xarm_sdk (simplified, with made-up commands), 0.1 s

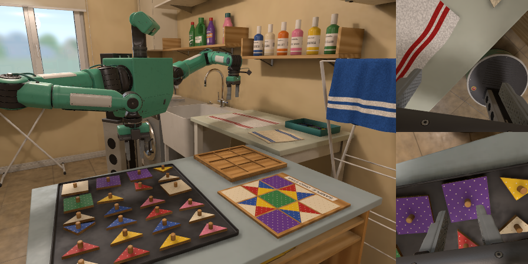R 336 -384 86, -1 0 -100, 58 82 -1, 40. L 405 411 222, 0 0 -100, 0 -100 0, 110. Base. Camera 1021 -1093 439, -48 84 -26, 87 50 -1
right.set_servo_cartesian([335.5, -383.6, 86.2, -179.7, -0.4, 144.6])
right.set_gripper_position(310)
left.set_servo_cartesian([405.4, 411.3, 221.9, 180.0, 0.1, 0.1])
left.set_gripper_position(850)
base.move(0.0, 0.0, 0.0)

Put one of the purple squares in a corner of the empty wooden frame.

right.set_servo_cartesian([338.1, -383.4, 81.0, -179.7, -0.4, 144.7])
left.set_servo_cartesian([405.3, 411.4, 221.9, 180.0, 0.0, 0.1])
